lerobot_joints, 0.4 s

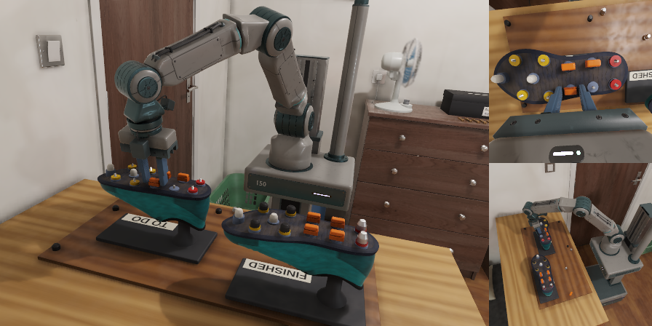R joints 6 41 -25 76 11 77 147, 572 -217 1009, -21 0 -98, -4 100 0, 33. Torso joints 516. Base. Camera 1203 183 1334, -89 -27 -36, -31 95 6
{"j1.pos": 5.8, "j2.pos": 40.7, "j3.pos": -25.3, "j4.pos": 76.3, "j5.pos": 10.7, "j6.pos": 77.2, "j7.pos": 147.1, "grip.pos": 30, "t1.pos": 516.1, "forward.pos": 0.0, "left.pos": 0.0, "turn_left.pos": 0.0}

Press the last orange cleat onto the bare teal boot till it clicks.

{"j1.pos": 3.7, "j2.pos": 34.8, "j3.pos": -22.6, "j4.pos": 80.1, "j5.pos": 4.9, "j6.pos": 75.3, "j7.pos": 132.2, "grip.pos": 30, "t1.pos": 516.1, "forward.pos": -0.1, "left.pos": 0.0, "turn_left.pos": 0.0}
